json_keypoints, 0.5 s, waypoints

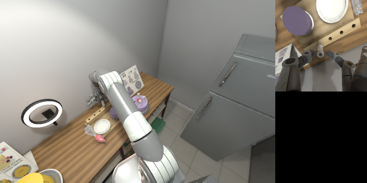R 771 76 164, 1 5 -100, 18 98 5, 37, tips 0 -31 176, 30 125 157, 0 29 178, -30 125 157. Base. Camera 11 116 962, 62 -35 -70, -50 -87 0
{"arm": {"points": [769.9, 70.1, 283.9, 765.5, 47.8, 162.6, 775.9, 103.7, 165.3], "thumb": [0.0, -31.2, 175.6], "index": [30.3, 124.6, 157.0], "middle": [0.0, 29.1, 178.0], "ring": [-30.3, 124.6, 157.0]}, "base": [0.0, 0.0, 0.000]}

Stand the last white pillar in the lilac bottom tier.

{"arm": {"points": [769.3, 70.2, 284.0, 767.2, 59.2, 163.3, 773.4, 92.5, 165.0], "thumb": [0.0, -20.2, 175.6], "index": [30.3, 124.5, 157.0], "middle": [0.0, 17.1, 177.9], "ring": [-30.3, 124.5, 157.0]}}
